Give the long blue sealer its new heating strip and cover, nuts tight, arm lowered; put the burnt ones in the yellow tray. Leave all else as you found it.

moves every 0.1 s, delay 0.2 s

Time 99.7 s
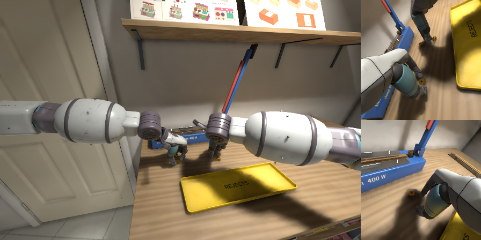C525 R543604372487598513573500568017t521532653i523584655m509554593e628542285 L496607361499600499426498432013t522466653i524420654m509444579e369529313 E514526

R500484500500499499500 L500496500
R500480500501496498500 L500491500
R499482498501492496500 L499487501500499500500i499502500m500501506
R499489497502487493500e506487494 L498483502500498500500m500500507
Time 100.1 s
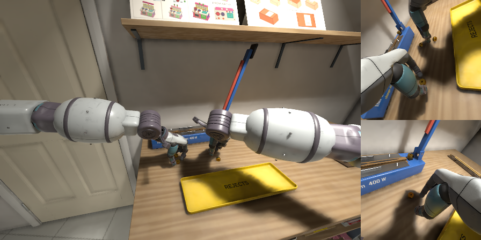C525 R543598372489598513571499570017t521532653i523584655m509554593e628540284 L496605361499600499427498432016t522466653i524416655m509444579e369528313 E514526

R499496496502484491500e506490494 L498482503500496500500t499500500m500500507
R499499496502483491500e507493493 L497482505500495500500m500500504
R500500496502483491500e506493493 L496482505500494500500m500500503
R499499496503483491500e507492492 L495482506501493500500m500500503
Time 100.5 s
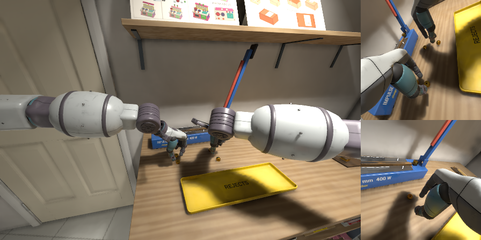C525 R543595370498599514554489583017t521532653i523584655m509554593e630536282 L495598362499600499430498429014t522466653i523418655m509445587e368525312 E514526

R499499495503483491500e508493491 L495482506501493500500m500500503
R499500495503483491500 L495482507500493500500m500500503
R500500495502482491500 L495483508500493500500
R500500495502482491500 L494486508500494500500m500500502e499497498
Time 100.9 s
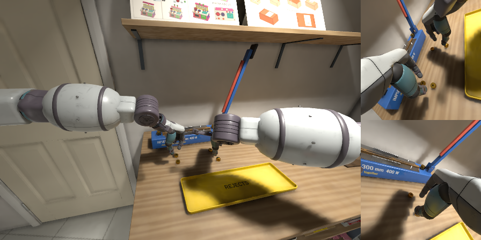C525 R543595369507598519530479593017t521532653i523584655m509554593e633533279 L493591365500600499438499422014t521466653i523418655m509445590e367522311 E514526

R500499496503483491500 L493487509500494501500m500501502e499499499
R499499495503483491500 L492490510500493501500e499498499
R500499495502483491500 L491491512501493500500
R500501495502483492500e509493488 L490493513501493500500
